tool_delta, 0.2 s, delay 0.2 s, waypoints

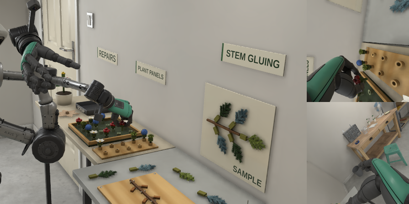R -210 190 869, 88 35 -31, -37 10 -92, 96, tips 15 -12 123, 21 106 124, 4 106 125, -13 107 122, -28 104 102. L -107 522 1431, -4 81 58, -100 0 -7, 7, tips 15 -30 124, 16 -60 125, 6 -44 68, -10 -40 60, -21 -41 54. Base. Camera 1414, 1 28 96, 100 -3 0

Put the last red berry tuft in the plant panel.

R500499499 L413508547500500500493t501483495i502516494m500500496r500499497l500500498 B500500500
